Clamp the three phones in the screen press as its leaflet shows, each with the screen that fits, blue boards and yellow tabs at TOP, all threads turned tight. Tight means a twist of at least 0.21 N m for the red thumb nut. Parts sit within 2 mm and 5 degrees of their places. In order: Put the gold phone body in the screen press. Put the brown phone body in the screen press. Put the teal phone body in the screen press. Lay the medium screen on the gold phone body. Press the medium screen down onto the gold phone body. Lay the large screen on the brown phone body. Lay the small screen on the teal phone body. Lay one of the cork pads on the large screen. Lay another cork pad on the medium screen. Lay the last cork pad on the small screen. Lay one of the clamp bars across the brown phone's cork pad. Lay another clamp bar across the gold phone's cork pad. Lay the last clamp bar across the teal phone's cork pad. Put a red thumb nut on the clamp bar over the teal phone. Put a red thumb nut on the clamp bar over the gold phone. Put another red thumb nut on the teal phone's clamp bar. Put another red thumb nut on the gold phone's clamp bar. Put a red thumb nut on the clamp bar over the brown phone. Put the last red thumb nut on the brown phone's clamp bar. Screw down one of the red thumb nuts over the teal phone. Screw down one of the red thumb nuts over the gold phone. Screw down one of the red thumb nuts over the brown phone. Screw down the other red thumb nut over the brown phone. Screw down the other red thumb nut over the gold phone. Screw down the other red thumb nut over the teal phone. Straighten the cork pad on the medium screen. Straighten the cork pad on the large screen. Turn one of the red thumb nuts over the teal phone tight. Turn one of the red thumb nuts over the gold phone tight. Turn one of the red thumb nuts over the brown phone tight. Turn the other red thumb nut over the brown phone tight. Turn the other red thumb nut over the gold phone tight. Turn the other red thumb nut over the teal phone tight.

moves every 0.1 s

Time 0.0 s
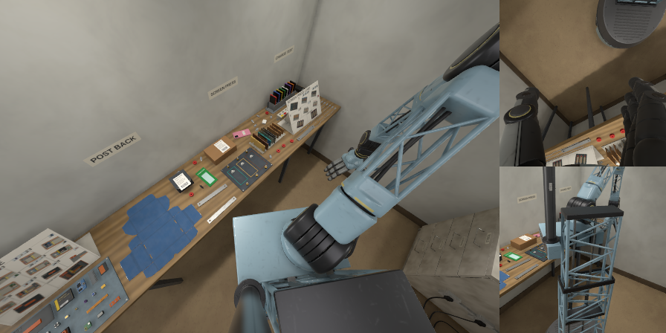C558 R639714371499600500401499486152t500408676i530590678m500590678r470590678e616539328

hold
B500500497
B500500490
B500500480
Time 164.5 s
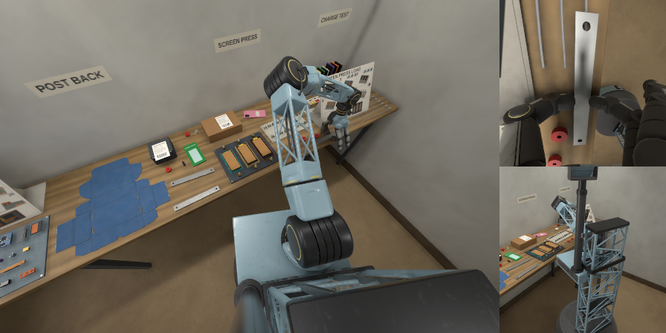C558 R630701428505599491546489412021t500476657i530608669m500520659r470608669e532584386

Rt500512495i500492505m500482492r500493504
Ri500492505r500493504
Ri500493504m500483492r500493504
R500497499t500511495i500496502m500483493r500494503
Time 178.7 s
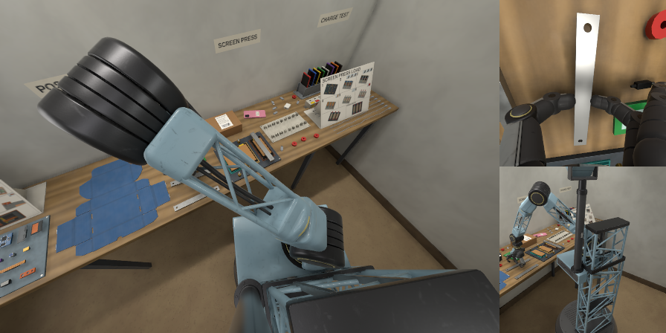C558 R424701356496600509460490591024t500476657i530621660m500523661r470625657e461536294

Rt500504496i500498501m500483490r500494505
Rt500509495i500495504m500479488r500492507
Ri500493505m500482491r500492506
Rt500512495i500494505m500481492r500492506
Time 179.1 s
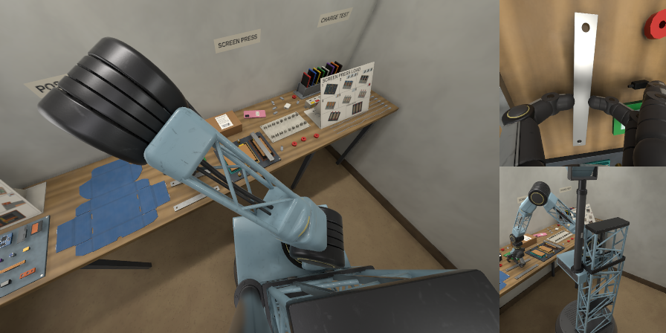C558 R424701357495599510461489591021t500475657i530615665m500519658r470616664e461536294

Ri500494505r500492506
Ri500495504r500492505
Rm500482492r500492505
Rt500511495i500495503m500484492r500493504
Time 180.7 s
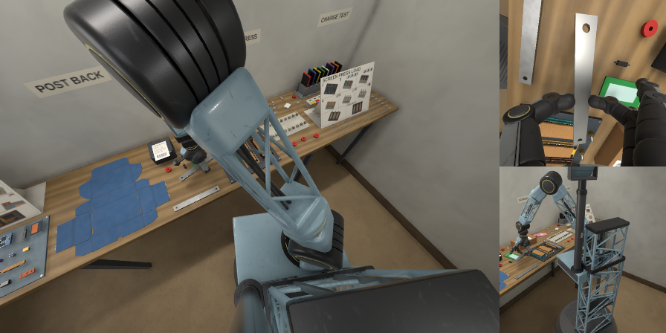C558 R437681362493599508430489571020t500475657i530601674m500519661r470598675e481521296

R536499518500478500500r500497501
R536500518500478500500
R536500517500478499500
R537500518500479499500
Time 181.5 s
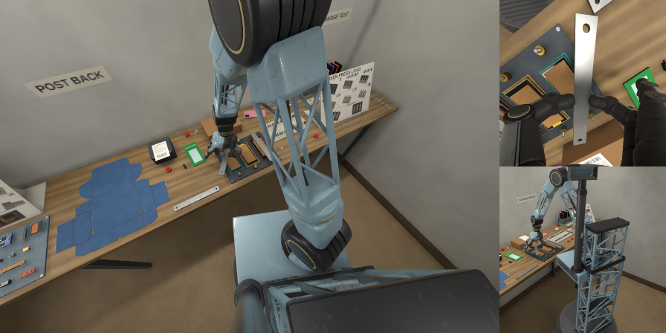C558 R471681379489599500401489507020t500475657i530601674m500519661r470595676e506517318

R540499519500476500500
R542500521500475499500
R543501521500474499500
R540505520500475500500
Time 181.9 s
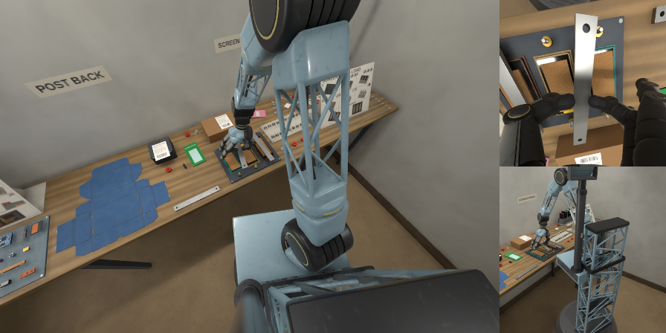C558 R490682388490599496406490469020t500475657i530601674m500519661r470595676e518517326

R532512516500480500500
R522516511500486500500
R510511505500493499500
hold
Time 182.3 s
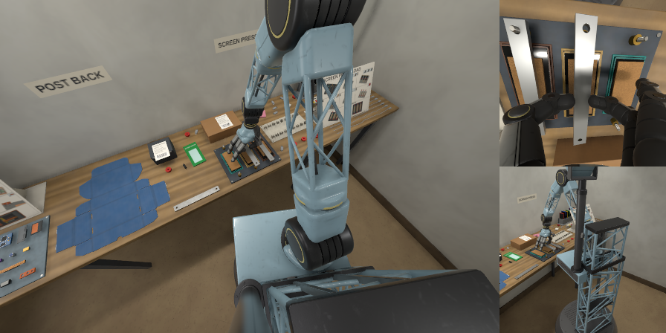C558 R497687391491599494413489452020t500475657i530601674m500519661r470595676e524521335

hold
hold
hold
hold
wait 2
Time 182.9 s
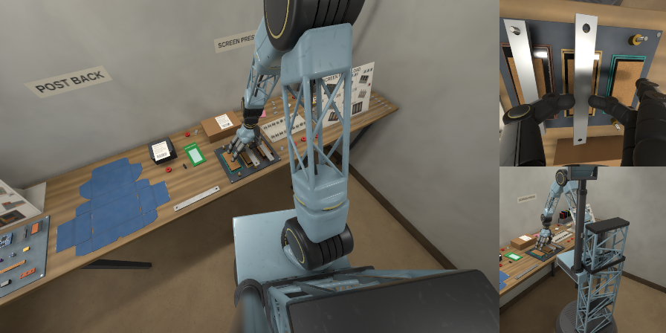C558 R497687392491599495413490453020t500475657i530601674m500519661r470595676e523521335

R499502501498499505500
R499504501495499508500
R501505502495500507500
R499505502497500505500
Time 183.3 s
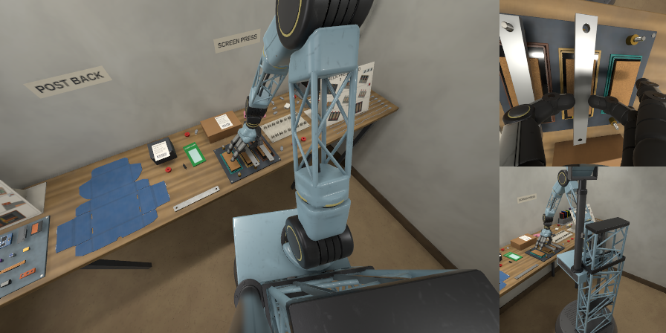C558 R497688392484598489414481453020t500475657i530601674m500519661r470595676e529523339

R499505501
R501505500499500501500e499504505
R500503499
hold
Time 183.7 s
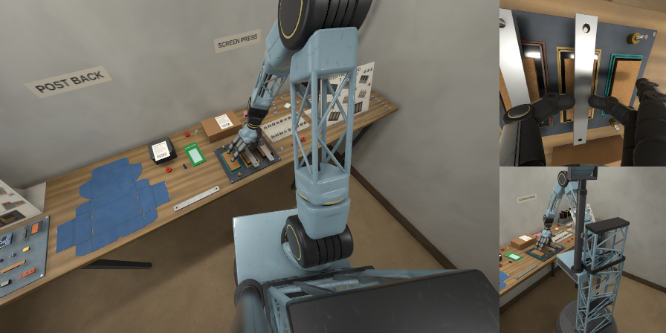C558 R497690392481597488415478453020t500475657i530601674m500519661r470595676e530524342

hold
hold
R500504500
R500509500
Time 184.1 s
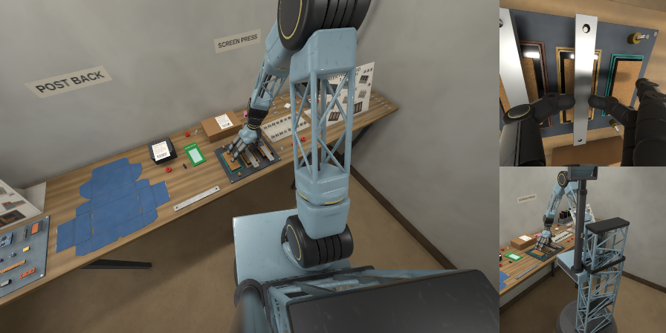C558 R496692392481597488415478453020t500475657i530601674m500519661r470595676e530525343

R500509500
R500506500t500505498m500493497
R501503500t500502499m500498499
Rt500499500m500501500
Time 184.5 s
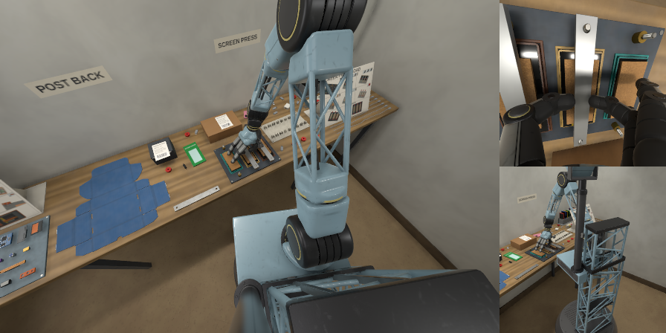C558 R497694392481597488415478453021t500476657i530601674m500520661r470595676e530526345

hold
Rt500498500m500501500
Rt500498500m500502500
Rt500496500m500504500
Rt500492501i500508495m500508500r500510495
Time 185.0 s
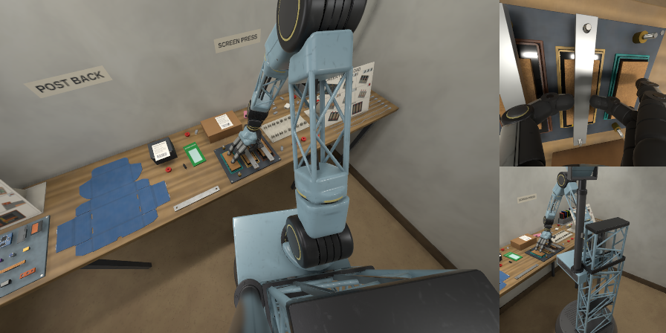C558 R497694392481597488415478453026t500473656i530601674m500523661r470595676e530527345

Rt500491502i500513491m500506500r500519489
Ri500514491r500520488
Rt500494502i500514489r500518488
Rt500496502i500511491r500513491
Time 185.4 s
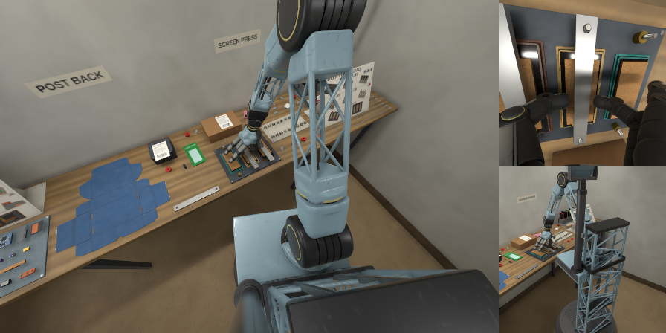C558 R497694392481598488415478453038t500467657i530617663m500528661r470618662e530526345

Ri500508493m500500499r500508494
Rt500498502r500504496
Rt500499502i500503498
Rt500500502r500501499
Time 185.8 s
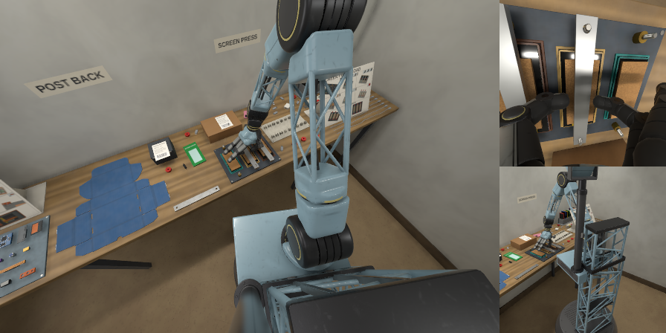C558 R497694392481598488415478453038t500466658i530625657m500527660r470620661e530526345

Rr500503497
Rt500500501r500503497
Rt500501501r500505496
R499499499
R499486499r500505496
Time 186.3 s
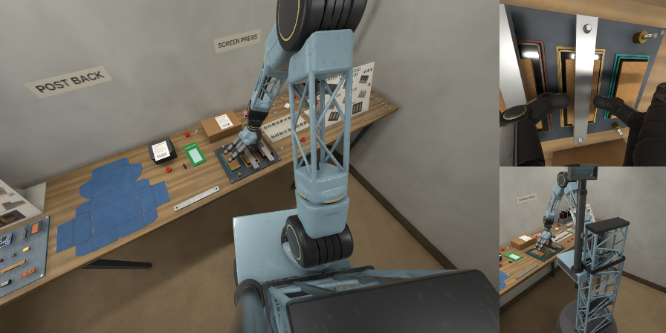C558 R497694392481598488415478453037t500467659i530625657m500527660r470622660e530526344

R498472497500502500500t500501500r500504497
R489467487500511500500t500502499r500502498
R476473474500519499500m500501500
R468485466500523498500t500502499
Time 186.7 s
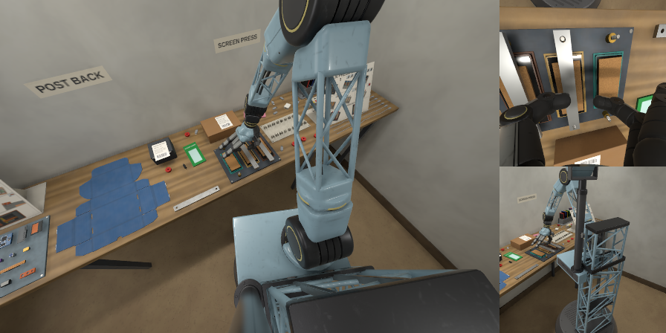C558 R491682386480598491408479467036t500468658i530625657m500527660r470624658e528518332

R466495463499524498500r500502498
R467500464499523499500e476492472
R469500466499521499500e476493473
R470499467499520498500e482494477
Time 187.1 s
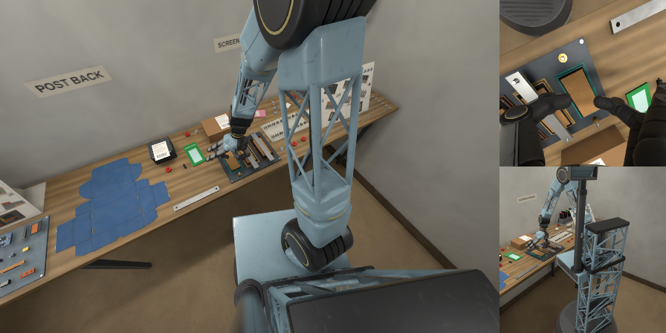C558 R477680371481598497402481501036t500469658i530625657m500528660r470623659e518513319

R472499469500519498500e488495482
R473500470500519499500e491496484
R473500471500518499500e490497484
R474500472499517499500e488498484
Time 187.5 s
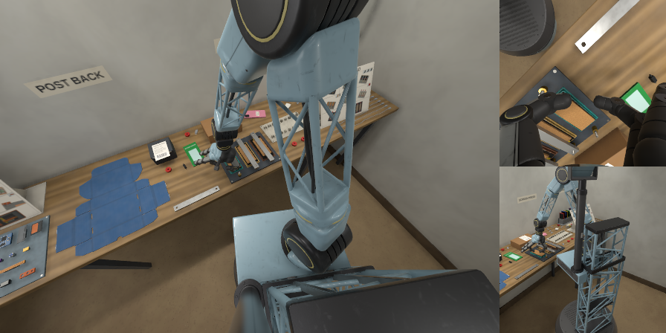C558 R465680358484599502406484529036t500469658i530625657m500528660r470623659e513511311

R474499473499517499500e486498484
R475499473500518499500t500499500m500501500e485499483
R475500473500518499500e485500483
R475500473499517499500e484501482
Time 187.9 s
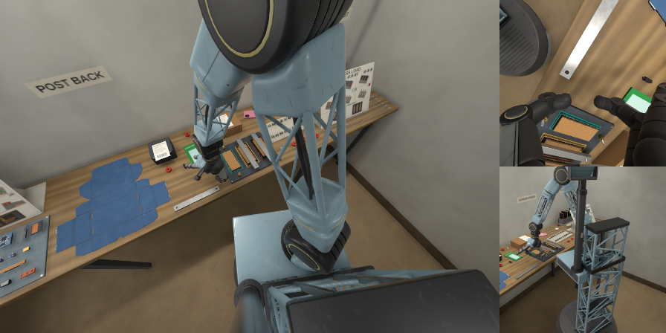C558 R454680346487599506416486553037t500469658i530625657m500529660r470623659e506511303

R475500473499517499500e484501482
R475500472500518499500e484502483
R474500472500518499500e484502483
R474500472499518499500e483503484
